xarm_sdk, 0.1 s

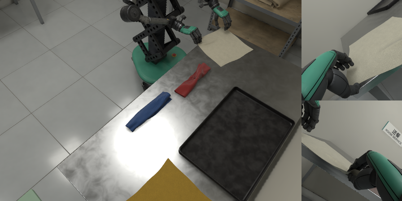R 442 -116 8, 72 6 -70, 69 7 72, 0, tips 15 48 121, 20 57 126, 4 55 125, -13 51 122, -28 52 109. L 484 84 24, 36 -8 -93, -92 12 -36, 49, tips 14 -20 123, 21 -83 125, 4 -85 125, -13 -86 122, -27 -87 110. Base. Camera 1024 -1215 1042, -39 42 -82, 73 68 0
right.set_servo_cartesian([441.7, -116.4, 8.3, 134.1, 0.6, 95.0])
right.set_gripper_position(0)
right.move_thumb(14.8, 47.5, 120.9)
right.move_index(19.5, 57.5, 125.6)
right.move_middle(4.2, 55.2, 124.6)
right.move_ring(-12.7, 50.7, 121.8)
right.move_little(-27.9, 52.4, 109.5)
left.set_servo_cartesian([483.8, 84.1, 23.7, -158.6, -1.7, -98.3])
left.set_gripper_position(437)
left.move_thumb(13.9, -19.5, 123.3)
left.move_index(21.1, -83.1, 125.4)
left.move_middle(3.9, -84.7, 125.1)
left.move_ring(-12.7, -85.7, 122.0)
left.move_little(-27.5, -86.6, 109.6)
base.move(0.0, 0.0, 0.0)

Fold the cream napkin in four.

right.set_servo_cartesian([443.4, -116.2, 7.3, 134.3, 0.6, 95.0])
right.set_gripper_position(3)
right.move_thumb(18.4, 64.0, 112.7)
right.move_index(19.5, 40.8, 118.5)
right.move_middle(4.2, 50.0, 121.8)
right.move_ring(-12.7, 51.1, 121.8)
right.move_little(-27.8, 52.3, 109.5)
left.set_servo_cartesian([474.2, 85.5, 6.9, -150.4, -1.8, -100.3])
left.set_gripper_position(529)
left.move_thumb(15.4, -8.3, 124.1)
left.move_index(20.6, -83.8, 125.4)
left.move_middle(3.8, -83.4, 125.1)
left.move_ring(-12.7, -84.0, 122.0)
left.move_little(-27.6, -85.2, 108.7)
base.move(0.1, 0.0, 0.0)
